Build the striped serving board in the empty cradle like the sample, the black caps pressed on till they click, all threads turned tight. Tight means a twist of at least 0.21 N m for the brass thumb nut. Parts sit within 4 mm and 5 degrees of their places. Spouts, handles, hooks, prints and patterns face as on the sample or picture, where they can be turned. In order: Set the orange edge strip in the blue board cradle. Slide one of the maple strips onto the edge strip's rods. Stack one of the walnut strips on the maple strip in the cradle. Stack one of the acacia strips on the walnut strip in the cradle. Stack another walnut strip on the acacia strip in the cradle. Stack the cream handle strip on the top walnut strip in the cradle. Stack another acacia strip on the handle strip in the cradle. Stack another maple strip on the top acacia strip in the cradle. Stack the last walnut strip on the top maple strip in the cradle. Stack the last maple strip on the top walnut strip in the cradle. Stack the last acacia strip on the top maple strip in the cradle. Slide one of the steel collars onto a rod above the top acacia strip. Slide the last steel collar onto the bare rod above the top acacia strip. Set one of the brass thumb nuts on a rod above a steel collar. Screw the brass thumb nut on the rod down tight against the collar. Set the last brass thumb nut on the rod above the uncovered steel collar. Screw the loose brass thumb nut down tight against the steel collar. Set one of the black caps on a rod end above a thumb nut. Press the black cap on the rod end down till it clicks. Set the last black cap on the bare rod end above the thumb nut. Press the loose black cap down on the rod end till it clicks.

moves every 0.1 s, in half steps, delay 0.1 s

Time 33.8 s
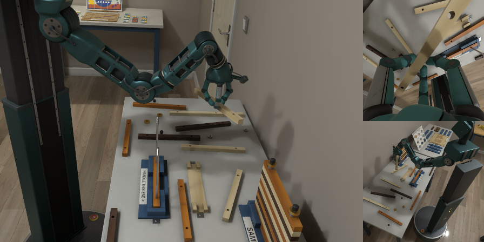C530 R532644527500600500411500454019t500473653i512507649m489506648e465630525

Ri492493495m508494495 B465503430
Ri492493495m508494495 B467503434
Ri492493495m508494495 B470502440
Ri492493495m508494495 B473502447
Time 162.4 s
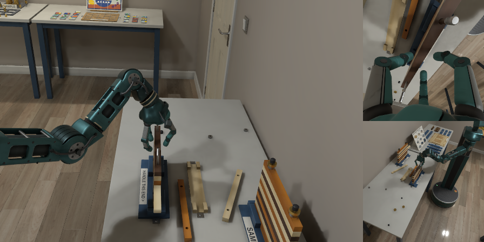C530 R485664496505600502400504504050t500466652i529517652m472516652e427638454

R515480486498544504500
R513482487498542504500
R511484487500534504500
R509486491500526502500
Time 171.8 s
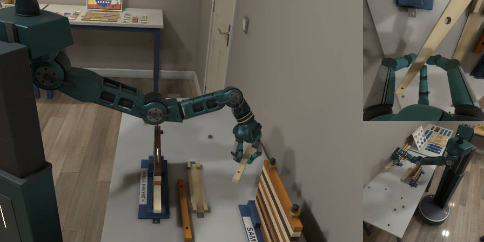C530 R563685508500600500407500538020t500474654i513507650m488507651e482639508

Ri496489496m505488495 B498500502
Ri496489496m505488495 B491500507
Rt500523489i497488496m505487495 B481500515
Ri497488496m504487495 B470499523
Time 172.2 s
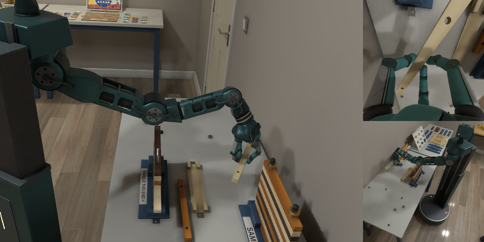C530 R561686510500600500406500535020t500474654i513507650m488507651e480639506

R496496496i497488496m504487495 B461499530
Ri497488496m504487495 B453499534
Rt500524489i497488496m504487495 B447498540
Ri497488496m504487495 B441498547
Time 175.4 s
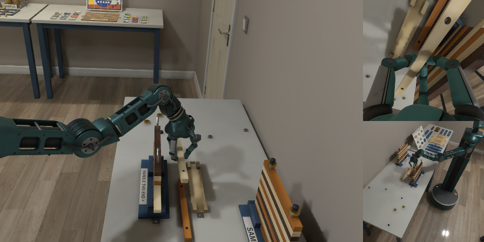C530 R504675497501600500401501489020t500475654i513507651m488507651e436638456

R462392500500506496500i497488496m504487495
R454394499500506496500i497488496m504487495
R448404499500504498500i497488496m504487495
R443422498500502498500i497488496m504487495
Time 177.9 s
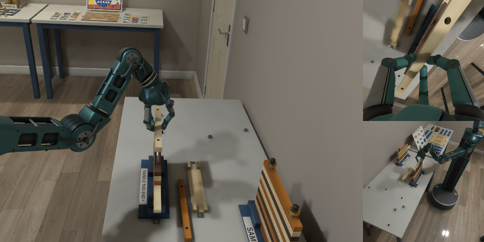C530 R485650498505600500400505493020t500475654i513507651m488507651e430638463

R500510500i497488496m504488495
R498510500i497488496m504488495
R498510500i497488496m504488496
R500510500i497488496m504488496
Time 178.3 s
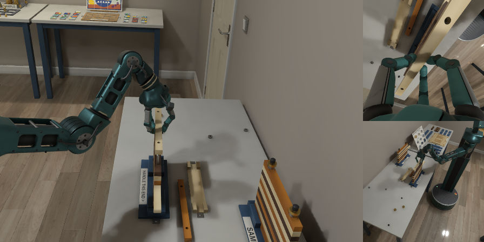C530 R485652498505600500400505493020t500475654i513507651m488507651e430640463

R500514500i497488496m504488496
R500518500i497488496m504488496
R500500502i497488496m504488496
Ri497488496m504488496
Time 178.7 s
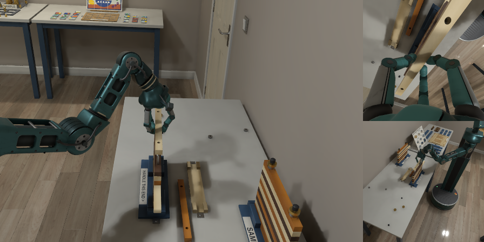C530 R485652498506600501400506493020t500475654i513507650m488507651e429640463

Ri497488496m504488495
Ri497488496m504488495
Ri497488496m504488495
Ri497488496m504488496
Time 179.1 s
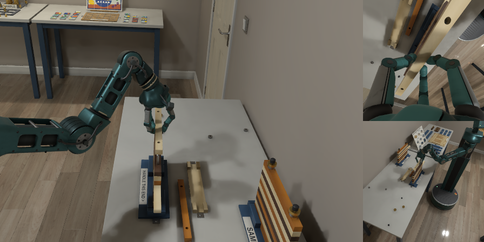C530 R485652498505600500400505493020t500475654i513507650m487507651e429640463

R498494500i497488496m504488496
R494482499498498500500i497488496m504488496
R488476499i497488496m505487495
R480484498500500500500i497488496m505487495
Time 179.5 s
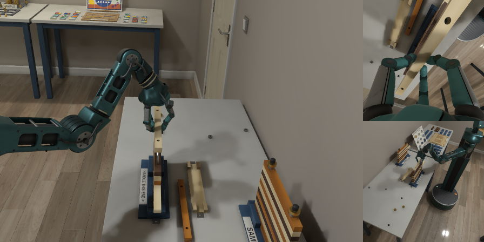C530 R484650498505600499400505492020t500475654i513507650m487507651e430639463

R480492498i497488496m505487495
Ri497488496m504487495
Ri497488496m504487495
Ri497488496m504487495
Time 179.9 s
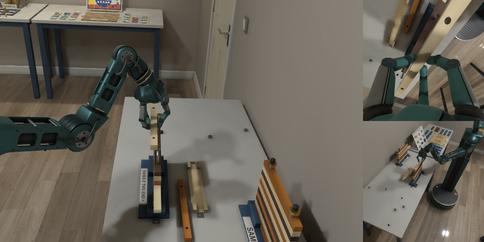C530 R481648498505600500400505492020t500475654i513507650m487507651e428639464

Ri497488496m504487495
R502500498i497488496m504487495
R506502497i497488496m504487495
R508504499i497488496m504487495
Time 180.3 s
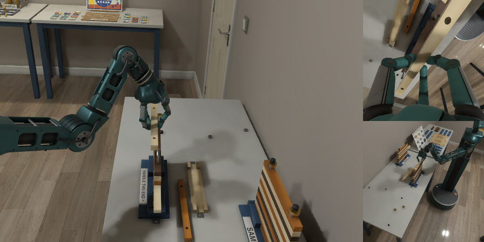C530 R481648498505600500400505492020t500475654i513507650m487507651e429639464

R510504499i497488496m504487495
R512504499500502500500i497488496m504487495
R510504499i497488496m504487495
R508504499i497488496m504487495
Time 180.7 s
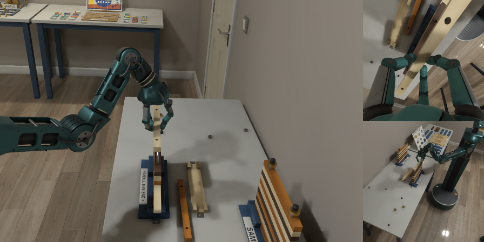C530 R484649497504600499400504493020t500475654i513507650m487507651e429639463

R504506500i497488496m504487495
R500508500i497488496m504487495
R498510500i497488496m504487495
R498510500i497488496m504487495
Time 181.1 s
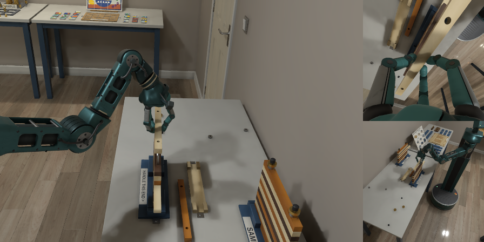C530 R484651497504600499400504493020t500475654i513507650m487507651e430639463

R500510500i497488496m504487495
R500510500i497488496m504487495
R500510500i497488496m504487495
R500508500i497488496m504487495
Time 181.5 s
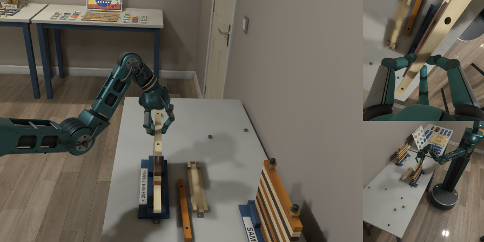C530 R484654497505600499400505493020t500475654i513507650m487507651e429641462

Ri497488496m504487495
Ri497488496m504487495
Ri497488496m504487495
Ri497488496m504487495
R498504500i497488496m504487495
R498516500i497488496m504487495
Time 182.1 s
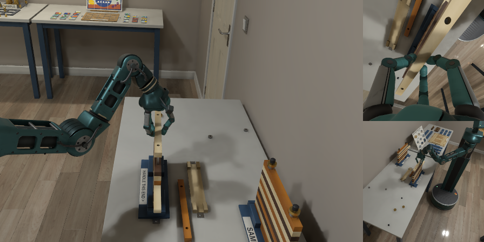C530 R484654497505600499400505493020t500475654i513507650m487507651e429642462

R500528500i497488496m504487495
R500538500i497488496m504487495
R500542500i497488496m504487495
R500536500i497488496m504487495
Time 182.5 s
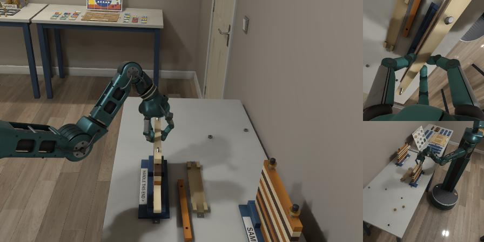C530 R484662497504600499400504493020t500475654i513507650m487507651e428645461

R498528498i497488496m504487495
R498520500i497488496m504487495
R500512500i497488496m504487495
R500504500i497488496m504487495
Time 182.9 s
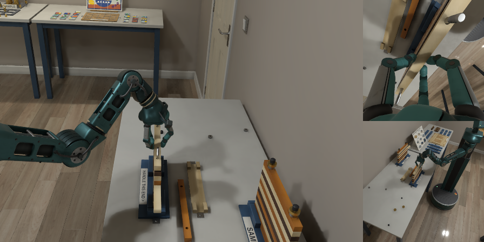C530 R484667497505600499400504493020t500475654i513507650m487507651e426650459

Ri497488496m504487495
Ri497488496m504488496
Ri497488496m504488496
R500500500t500515494i497495498m504494498
Rt500503499i500499499m501499499
Rt500499500i501500500m499500500
Rt500499500i501501500m498501500
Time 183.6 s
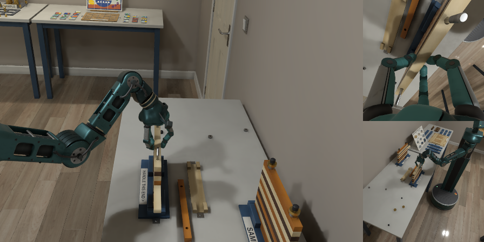C530 R484668497505600499400505493021t500473654i513508650m487507651e426650459

Rt500499499i502501500m498501500
Rt500499499i503502500m497502500
Rt500495499i510506501m490506501
Rt500491499i513508502m486508501
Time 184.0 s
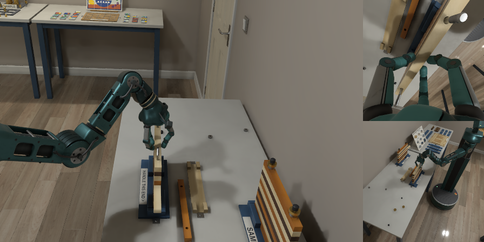C530 R484668497505600499400505493026t500471654i515509650m485508651e426650459

Rt500495499
Rt500500499m493504501
hold
Rt500502500
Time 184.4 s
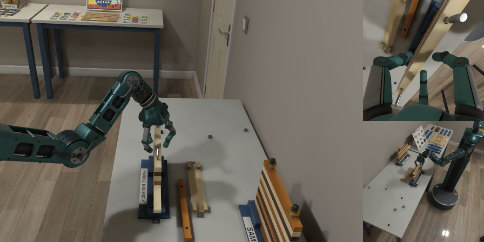C530 R484668497505600499400505493049t500465652i527516652m472516652e426650459

R500494500i501501500
R500480500
R502464498
R507446493
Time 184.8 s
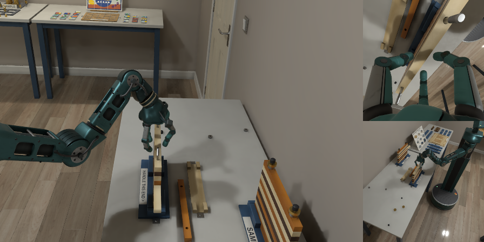C530 R484666497505600499400505493049t500467652i528516652m471516653e426648460

R519438488498498500500
R534440476496496502500
R547452465496494504500
R552470457
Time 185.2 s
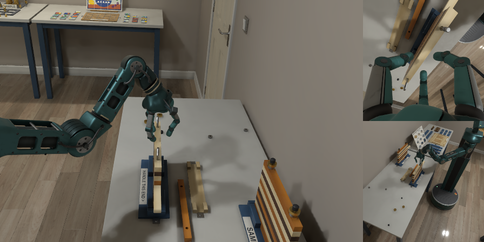C530 R488653495504600498400504491050t500467652i529517652m471516653e432640461

R549490453498496502500
R543514449
R537538446
R532564438502502502500
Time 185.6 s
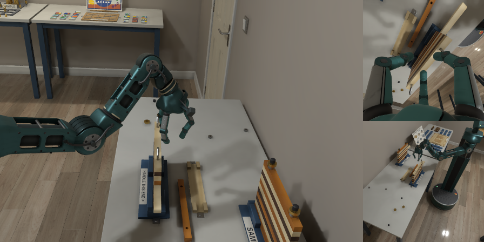C530 R499651484502600497401501488050t500467652i529517652m471516653e439635454

R530582435504502502500
R528592437504502500500
R526594439502502500500
R524596441502502502500
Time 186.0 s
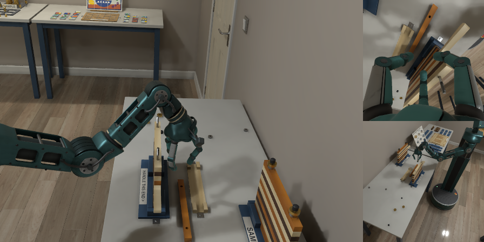C530 R506668470501600499401501489050t500467652i529517652m471516653e439647443

R523596447
R519592454500502500500
R514582464
R508566479
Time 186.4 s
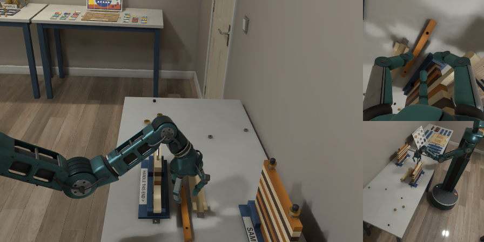C530 R511691458500600500400500491050t500467652i529517652m471516653e436658433

R503554490
R500538496
R498524498
R500508500
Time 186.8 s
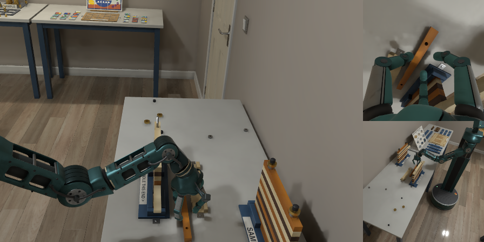C530 R512701455500600500400500491050t500467652i529517652m471516653e435661431

hold
hold
hold
R500518502
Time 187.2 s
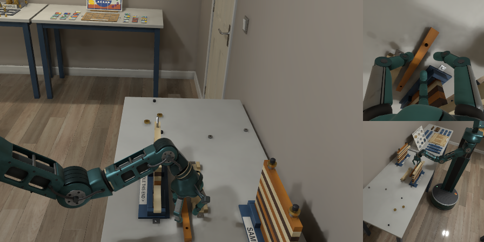C530 R512702455500600500400500491050t500467652i529517652m471516653e434661431

R500536502
R498542502
R498538502
R500530500
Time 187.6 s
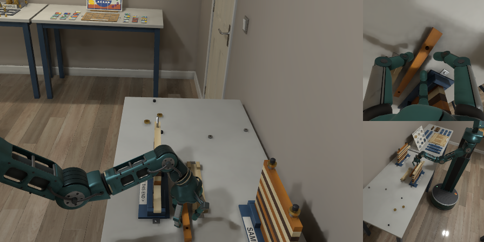C530 R512709456500600500400500491050t500467652i529517652m471516653e433662431

R500522500
R500512500
hold
hold
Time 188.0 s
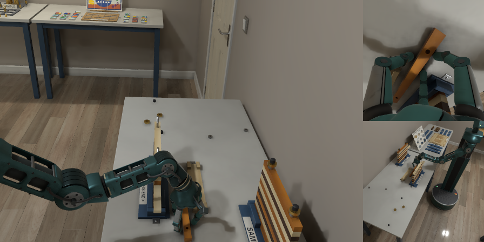C530 R512714456500600500400500491050t500467652i529517652m471516653e433663431

Rt500503500i498499500m503499500
Rt500508500i493496500m507496500
Rt500512500i490494500m511494500
Rt500512500i490494500m511494500
Rt500506500i495497500m504497500
Rt500507496i491495495m509495495
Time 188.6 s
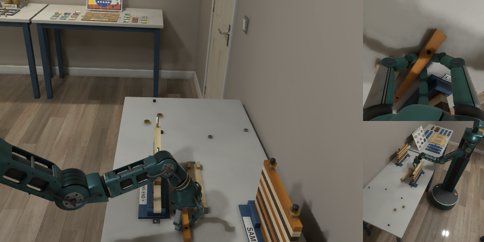C530 R512713456500600500400500491031t500476653i521512653m480512653e433663431

Rt500515492i482489489m519489488
Rt500521488i476486484m525486483
R500498498t500523488i481489488m520488487
R501494488t500523489
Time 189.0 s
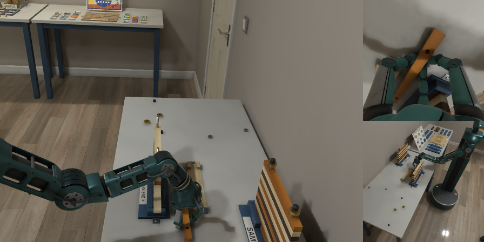C530 R512714456500600500400500491021t500475653i513508649m487508649e433663431

R502492478i488493493m513492492
R501496474i486492491m515491490
R501498472
R502502476
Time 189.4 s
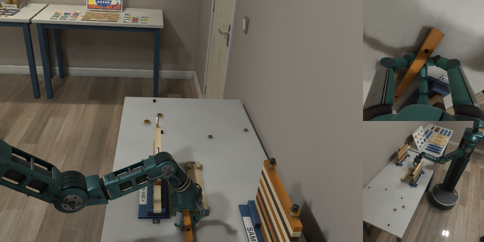C530 R512713452500600500400500491018t500473653i511506647m489506648e433664429

R503506486
R501504494
hold
hold
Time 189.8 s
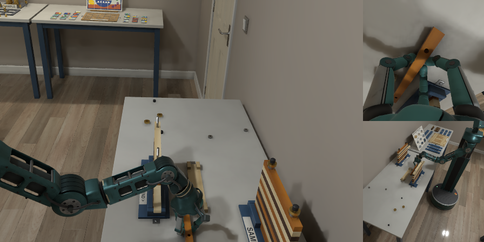C530 R512713448500600500400500491017t500473653i510506647m490506648e432665427

Rt500524489m514492490
Rt500517492i494496496m507496495
Rt500504497i507504502m493504501
Rt500495499i517510505m483510504
Rt500494500i519511505m481511505
Rt500493501i518510504m483510504
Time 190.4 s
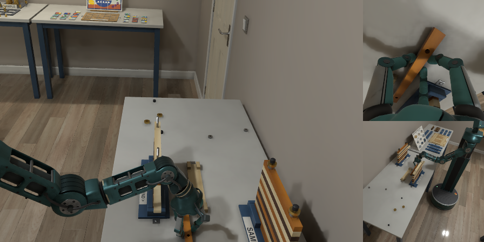C530 R512713448500600500400500491033t500471652i520511651m480511650e432665427

Rt500497500i507504501m493504501
Ri501501500m499501500
R500498500
R500486500
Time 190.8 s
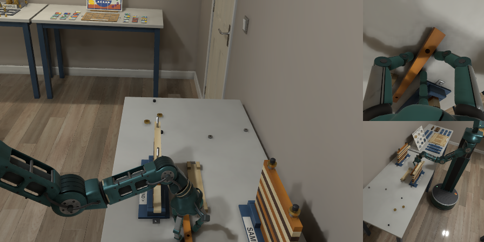C530 R512713448500600500400500491052t500466652i530517653m470517652e432665427

R500472500
R499458506500500502500
R497450514
R497450532501500506500
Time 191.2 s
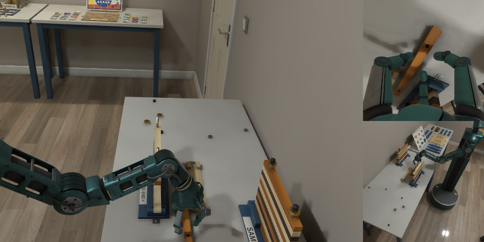C530 R512705450499600500400499491051t500467652i530517652m471517652e434663428

R497454547499500508500
R497462551499500508500
R496474545499500508500
R497494532499500506500
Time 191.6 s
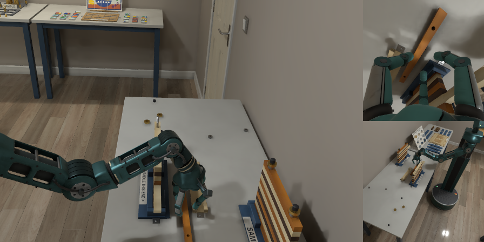C530 R511697459494600499401494491051t500467652i530517652m471517652e438656433

R498512520500500504500
R499520510
R500520502
R500514500
